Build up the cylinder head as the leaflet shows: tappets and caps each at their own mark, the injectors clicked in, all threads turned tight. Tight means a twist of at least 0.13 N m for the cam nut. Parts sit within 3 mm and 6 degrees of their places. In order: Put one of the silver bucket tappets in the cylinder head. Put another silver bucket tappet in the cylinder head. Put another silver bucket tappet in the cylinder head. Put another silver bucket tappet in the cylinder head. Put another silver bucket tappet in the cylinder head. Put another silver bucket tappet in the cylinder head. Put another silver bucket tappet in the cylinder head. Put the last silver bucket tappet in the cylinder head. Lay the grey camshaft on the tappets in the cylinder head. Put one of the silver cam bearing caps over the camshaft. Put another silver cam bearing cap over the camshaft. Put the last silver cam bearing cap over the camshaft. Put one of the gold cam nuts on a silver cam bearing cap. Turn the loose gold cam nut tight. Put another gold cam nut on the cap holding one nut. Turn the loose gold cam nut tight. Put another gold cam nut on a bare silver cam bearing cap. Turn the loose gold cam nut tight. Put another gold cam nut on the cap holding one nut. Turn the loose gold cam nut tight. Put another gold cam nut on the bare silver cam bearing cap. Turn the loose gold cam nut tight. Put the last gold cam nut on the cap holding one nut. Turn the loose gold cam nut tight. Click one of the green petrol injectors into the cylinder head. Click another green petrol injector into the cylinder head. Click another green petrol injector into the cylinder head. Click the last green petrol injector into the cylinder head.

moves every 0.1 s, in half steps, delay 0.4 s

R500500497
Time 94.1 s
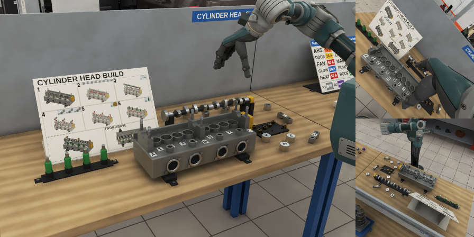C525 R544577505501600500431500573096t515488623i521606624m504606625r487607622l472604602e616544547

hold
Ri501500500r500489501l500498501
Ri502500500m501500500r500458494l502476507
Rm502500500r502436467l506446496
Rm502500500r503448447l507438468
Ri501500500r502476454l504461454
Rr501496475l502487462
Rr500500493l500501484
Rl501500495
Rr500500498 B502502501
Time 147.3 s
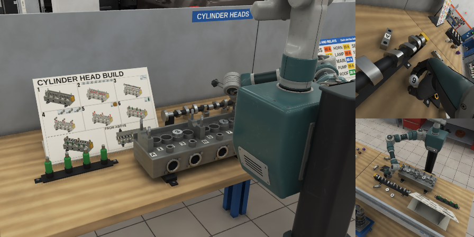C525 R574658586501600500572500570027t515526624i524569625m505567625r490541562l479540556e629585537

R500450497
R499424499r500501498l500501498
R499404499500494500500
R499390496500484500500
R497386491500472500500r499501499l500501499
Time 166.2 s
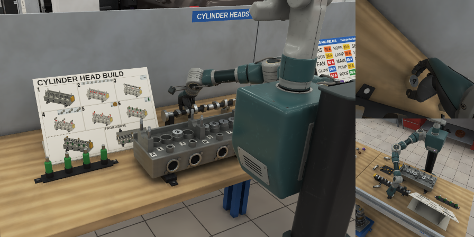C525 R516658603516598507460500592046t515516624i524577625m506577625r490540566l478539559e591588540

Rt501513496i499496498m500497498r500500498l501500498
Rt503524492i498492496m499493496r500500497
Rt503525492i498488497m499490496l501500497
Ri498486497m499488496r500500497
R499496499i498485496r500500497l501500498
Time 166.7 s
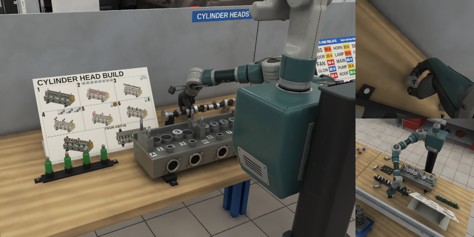C525 R516658603516598507460500592029t515523625i524567626m506567626r490540566l478539559e591588540

R499494499m500488496l500500498
R499492496r500500497l500500498
R499484496
R500472497r500501497l500501498
R500454497
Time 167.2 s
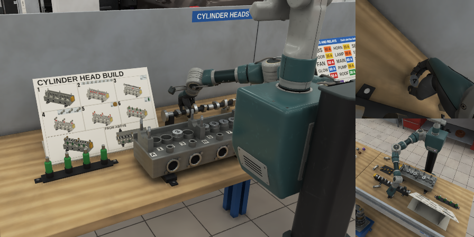C525 R516658603516598507460500592027t515526624i524568625m505568625r490540562l479540556e591588540

R500436494
R499414490r500501498l500501498
R499400482
R498396463
R499406441r499501499
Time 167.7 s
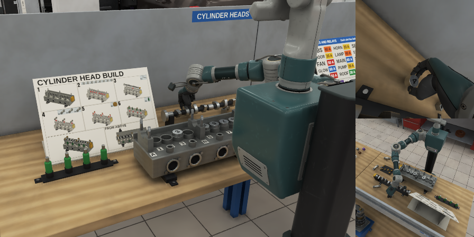C525 R516654603516598507461500592027t515526624i524568625m506568625r490541559l479540553e592585540

R499422419
R498442404
R497458394
R497468388
R498472387
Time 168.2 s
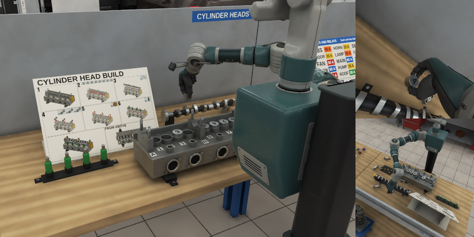C525 R516630596516598507461500592027t515526624i524568625m506568625r490542556l478541551e596573540

R498474387
R498472387499500499500
R497474385e483468491
R495474387
R495474387
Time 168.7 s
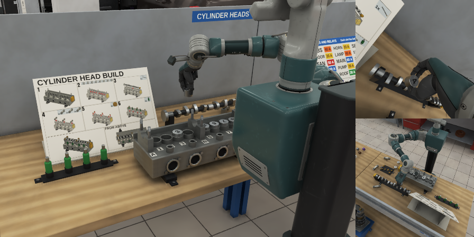C525 R516619571516598507461499592027t515526624i524568625m506568625r490542556l478541551e601565539

R497476385499500499500
R497478385t501524492m500490496r500501500
R497498391
R495526401
R497556423
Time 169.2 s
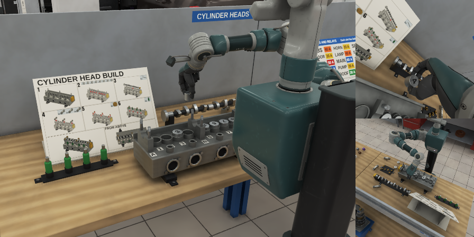C525 R515612544516598507461500592027t515526624i524568625m506567625r490542556l478541551e598558537

R497574453
R499574479
R499564493
R500548497
R499532496
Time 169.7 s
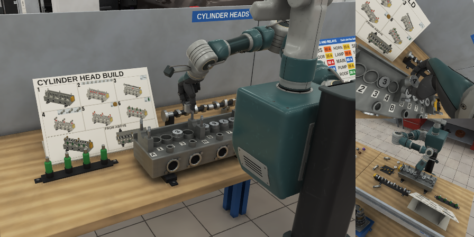C525 R514615519516598507460500592027t514526624i524568625m506568625r490543556l478541551e587556535

R499516496
hold
R499502499
hold
hold
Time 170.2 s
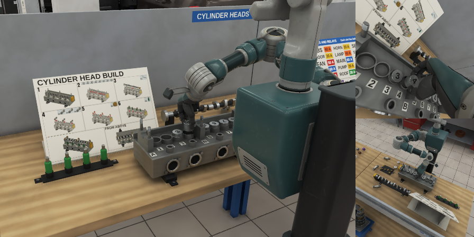C525 R514629516516598507461500592027t514526624i524568625m506568625r490543556l478541551e583563536

R497504494
R497508491
R496512493
R497514494
R499514496
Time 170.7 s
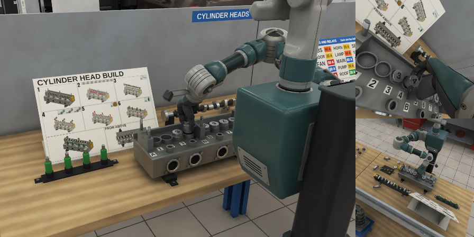C525 R514630516516598507461500592027t514526624i524568625m506568625r490543556l478541551e583564536

R500512497t503523493
hold
hold
Rt503518495i499490497m500492497
R500502497t501506499i499496499m500497499
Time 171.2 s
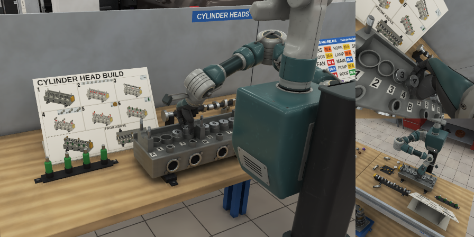C525 R514634515516598507461500592027t514526624i524568625m506568625r490543556l478541551e581565536

R500500497t500499500i500501500m500501500
R499496496m500502500
R500486497t500499500i500502500m500502500
R500474497t500498500i500502500m500502500
R500460497t500494500i500506500m500505500r500499501l500499501
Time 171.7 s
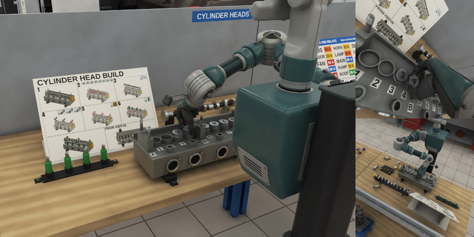C525 R514634516516598507461500592027t514525624i524568625m506568624r490543556l478541551e581566536

R499450496t500493500i500507500m500506500r500500503l501498503
R500434497t501494500r500499504l501498505
R500422497t501497500m501503500r500497504l501499503
R500424497r500498506l500500502
R499438496l500500502e512454486
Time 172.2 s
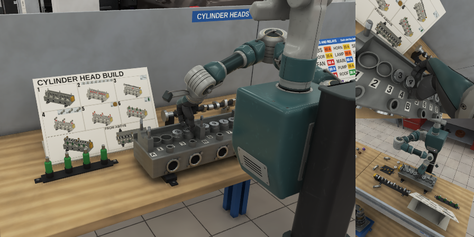C525 R514630515516598507460500592035t514522624i524572625m506572625r490543556l478541551e582563536

R497458497r500500504e510454485
R497472497e508464488
R500486497l501500502e504482493
Rr500500501
hold
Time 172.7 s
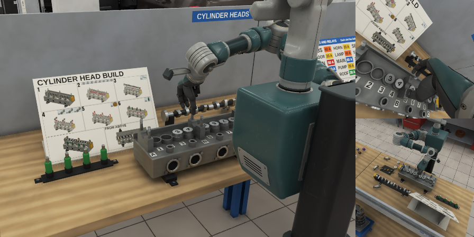C525 R514613515516598507461500592046t515516624i524577625m506577625r490540564l478539556e585553533

Rl500500501
Rl500500501
hold
hold
hold
hold
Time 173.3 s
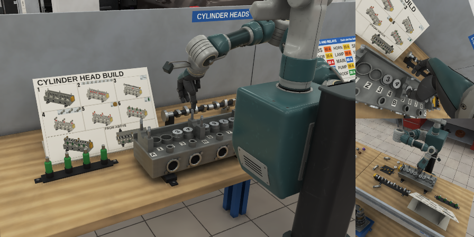C525 R514609515516598507461500592046t515516624i524577625m507577625r490540566l479539559e586548531

R497498497
R499490496e500492500
R499476496e500478500
R500462497e501464501
R499454499e501456501
R499446499e503452500
R500446497e501452499
R500450497e500454500
R499452496e500454500
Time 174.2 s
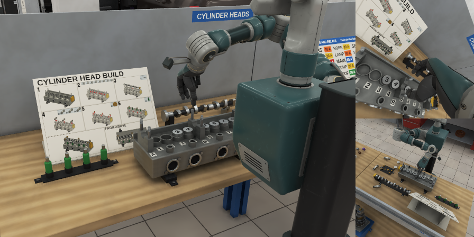C525 R514605515516598507461500592046t515516624i524577625m507577625r490540566l479539559e586544531

R499456496e500458500
R499458496e500460500
R500458497e501460501
R500456497e501458501
R500456497e500458500
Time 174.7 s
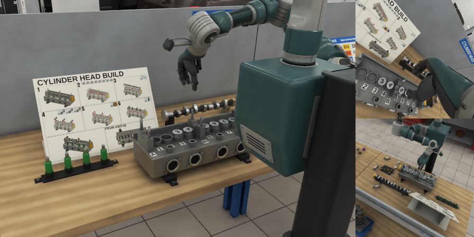C525 R514593515516598507461500592046t515516624i524577625m507577625r490540566l479539559e586532531

R499460496e499460501
R499458496e499458501
R499454496e500456500
R500454497e500458500
R500456497e501458501
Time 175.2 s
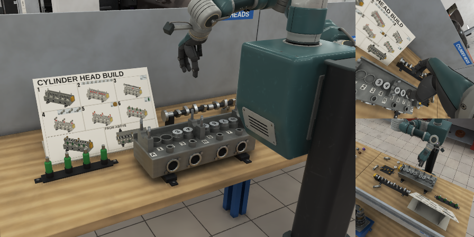C525 R514581515516598507461500592046t515516624i524577625m507577625r490540566l479539559e587521531

R499458499e499458501
R497466497e497460503
R499478496e497476503
Re499490501
hold
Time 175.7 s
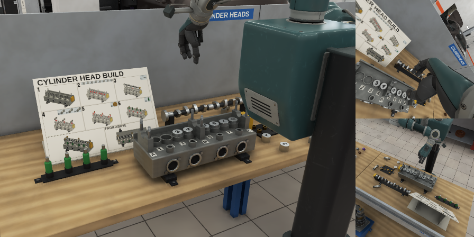C525 R514570515516598507461500592046t515516624i524577625m507577625r490540566l479539559e587510531

hold
R500496497
R501486499
R510480502
R529496514500502500500
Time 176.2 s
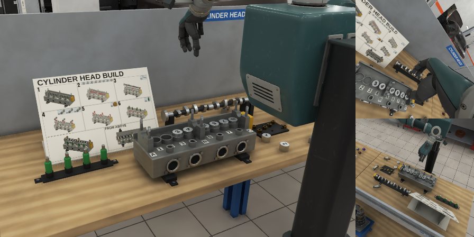C525 R514565515516598507461500592046t515516624i524577625m507577625r490540566l479539559e586504532

R549524526500508500500
R567550536500518503500
R575562542500526503500
R578566542498532504500
R576568541498538504500
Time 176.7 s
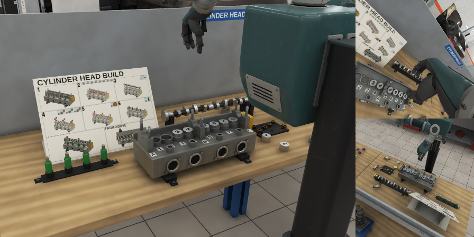C525 R518564517516598507462500592046t515516624i524577625m507577625r490540566l479539559e590503532

R578568539500540506500
R579568538501540504500
R581568534501540504500
R581568528500540506500
R584568523500540506500
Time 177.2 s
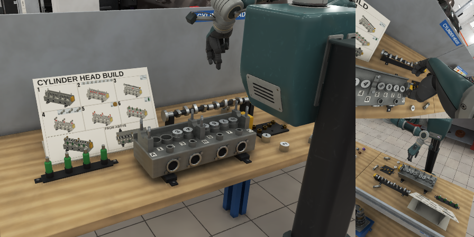C525 R535578527514599502483500599046t515516624i524577625m507577625r490540566l479539559e605513537

R586568519501540504500e564540492
R587568514503540503500
R587568509504540504500
R588568503503540506500
R588568497503540506500
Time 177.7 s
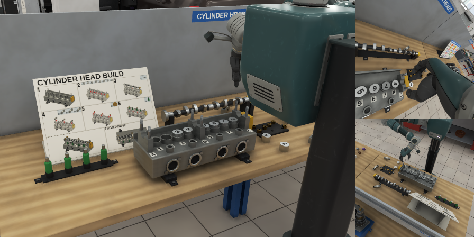C525 R556596536509600498518500598046t515516624i524577625m507577625r490540566l479539559e622525538

R588566495503540503500
R588566492503540503500
R588566492503540503500
R587566490504536504500
R580560489503528503500
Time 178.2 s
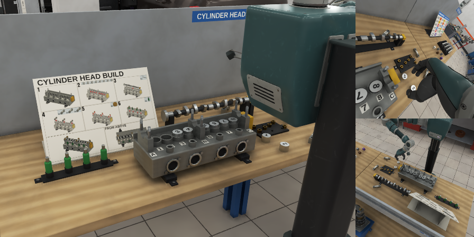C525 R580615538503600498554500584046t515516624i524577625m507577625r490540566l479539559e638535534

R568554491501518501500
R548550493500510500500
R530546494
R513534496
R504522499
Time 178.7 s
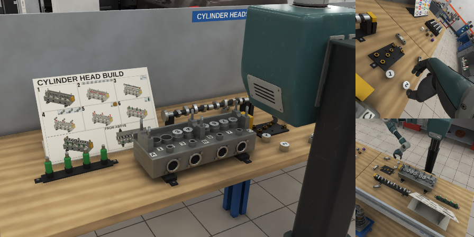C525 R602631536500600500576500565046t515516624i524577625m507577625r490540566l479539559e653544526

R500510497
hold
hold
hold
hold
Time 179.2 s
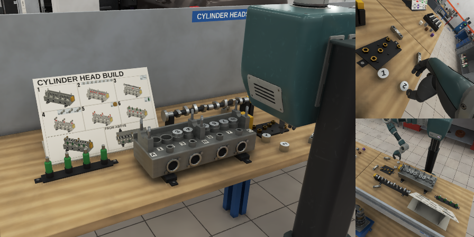C525 R608641535500600499578500563046t515516624i524577625m507577625r490540566l479539559e656547523

R497498500
hold
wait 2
R500510494
R500524492
R502544490
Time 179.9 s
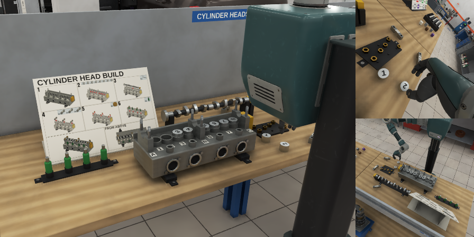C525 R608641536500600500578500563046t515516624i524577625m507577625r490540566l479539559e655547524

R500554489
R500556492
R500546494
R500534497
R499520496
R499510496
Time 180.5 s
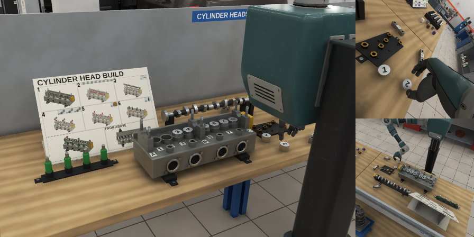C525 R608649534500600500578500563046t515516624i524577625m507577625r490540566l479539559e652551525

hold
hold
R499498499
hold
hold
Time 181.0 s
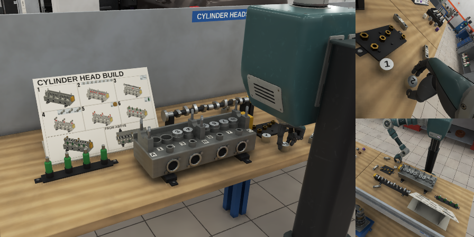C525 R608657534500600500578500563046t515516624i524577625m507577625r490540566l479539559e649555527

R499498499
hold
R499498499
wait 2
Rt500506500i500495500m500495500
Rt500511500i500489500m500490500
Rt500512500i500489500m500489500
Rt500511500i500489500m500489500
Rt500502499i500499500m499500500
Rt501513496i499496498m499497498r500501498l500500498
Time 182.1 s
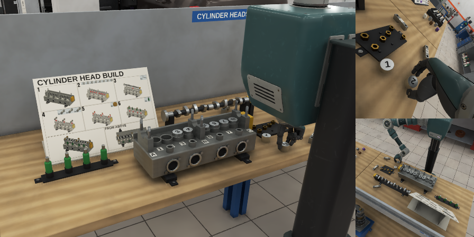C525 R608657534500600500578500563041t515518624i524575625m507575625r490540566l479539559e649555527

Rt502523493i498492497m499493496r500500497l501500497
R499500499t503524493i498489497m500490496
Rt503524493i498486497m500488496r500500497l501501497
R499496499i498485496r500500497
R500494497m500488496l500500498
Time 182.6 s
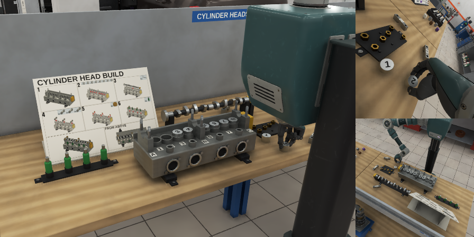C525 R608657534500600500578500563028t515525624i524569625m506569625r490540565l478539558e649555527

R500492497i498486496r500500497l500500498
R500486497
R497472497r500501497l500501498
R499452496
R500428497
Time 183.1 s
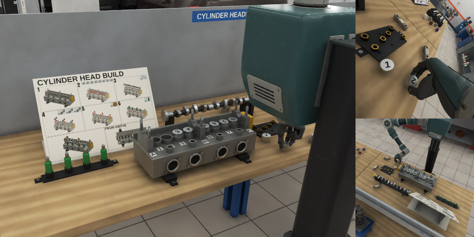C525 R608656534500600500578500563027t515526624i524568625m506568625r490540561l479540555e649555527

R500406497t502524492r500501498l500501498
R499390499503496500500
R487386504501490499500
R471388513501482499500r499501499
R448404529500476500500
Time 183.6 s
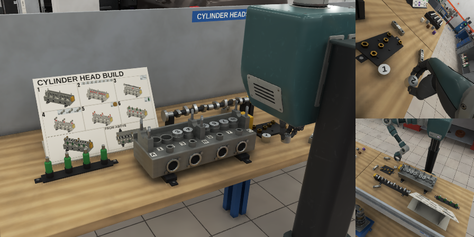C525 R608645534500600500578500563027t515526624i524568625m506568625r490541558l478541552e653550525

R426428544500470500500
R409456555500468500500e448478543
R400476560501468499500e432476550
R399488562500468500500
R400494560500468500500
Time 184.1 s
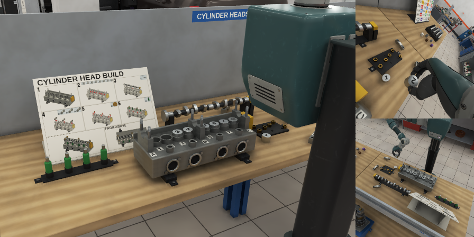C525 R603620537500600500571500571027t515526624i524568625m506568625r490542556l478542551e661542520

R400494557501468501500
R398492557501468501500
R394492550501468501500
R390492543501468501500
R386492524501466501500
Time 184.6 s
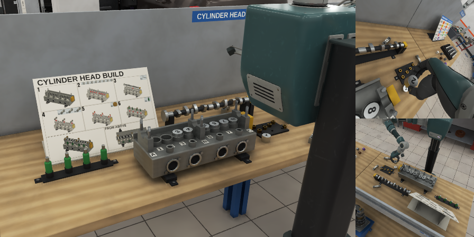C525 R579614553501600499548500588027t515526624i524568625m506568625r489542556l478542551e644537531

R384490507501468501500e419494518
R385490482501468501500e417492514
R390492461503468500500
R399492438503468500500
R411492422500468500500
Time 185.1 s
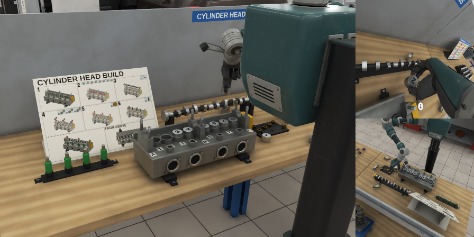C525 R549613566500600499519500598027t515526624i524568625m506568625r489542556l478542551e625536539

R423494408500468500500
R431494400500468500500
R437494395501468501500
R441494393499468501500
R443496392499468501500
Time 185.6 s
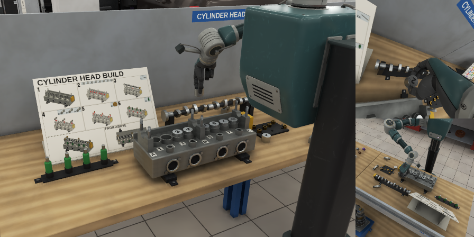C525 R523611554501600500491500600027t515526624i524568625m506568625r489542556l478542551e605535541

R443496392500470500500
R443502395500474500500
R444512396500480500500
R454534412500486500500
R467560435
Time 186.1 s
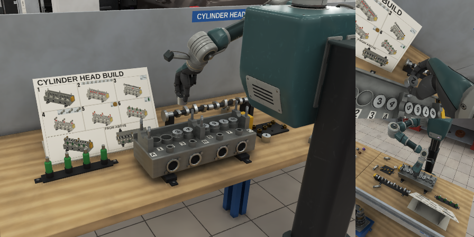C525 R508610528500600500464500593027t515526624i524568625m506568625r489542556l478542551e589535540

R481574465
R492570486
R499552496
R503536497
R501520499
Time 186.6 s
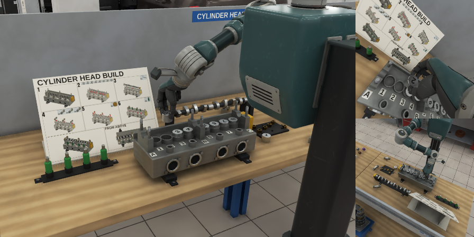C525 R496618507500600501452500588027t515526624i524568625m506568625r489542556l478542551e571540534

hold
hold
hold
R500506494
R500512492
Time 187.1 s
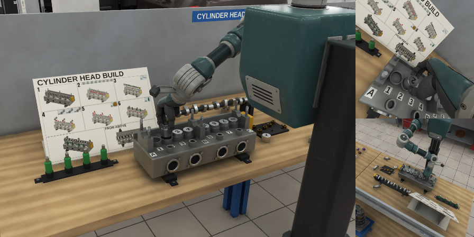C525 R496629506500600500452500588027t515526624i524568625m506568625r489542556l478542551e568548532

R500518492
R500516494
R500518497
R499514499
R500508497
hold
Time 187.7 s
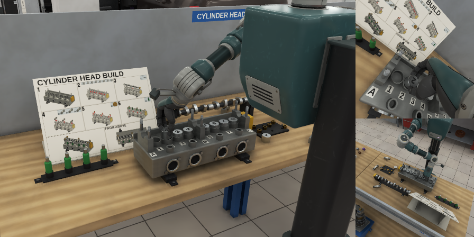C525 R496631506500600501452500588027t514526624i524568625m506567625r489542556l478542551e567550532

hold
hold
hold
hold
R500500497
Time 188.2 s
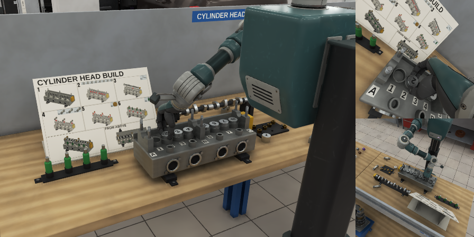C525 R496634505500600500452500588027t514526624i524568625m506567625r489542556l478542551e567552532

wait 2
Rt501512497i499493498m500494498
R500498497t500501500i500499500m500499500
Rt500499500i500501500m500501500
R500494497t500499500i500502500m500502500
R500482497t500499500i500502500m500502500
R500464497t500498500i500503500m500503500
R500440497t500492500i500507500m500507500r500500503l500499503
R507422499t501493500r500499504
R525410509500510500500r500498507l501498506
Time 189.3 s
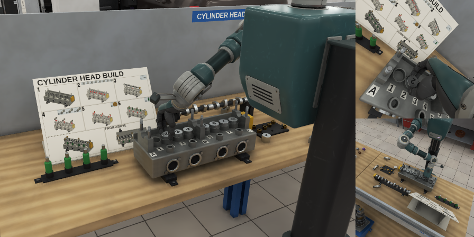C525 R496633505500600500452500588031t514523624i524570625m506570625r489542556l478542551e567552532

R550412522500526500500l501499503
R577434535500548500500r500500504
R593464544499566499500r500500502l500500502
R603488549499576499500r500500502e550496516
R606500549499582499500r500500502e539466510
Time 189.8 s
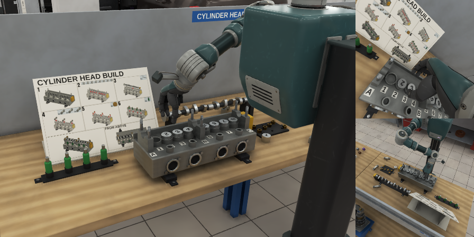C525 R499616507500600500456500590045t515516624i524577625m506577625r490540561l478540555e570542534

R606504549500584497500l500500502e537440507
R606504549500586497500e539448504
R607504550501586499500l501500501e552458506
R609504552500586500500e568478508
R609504552500586500500
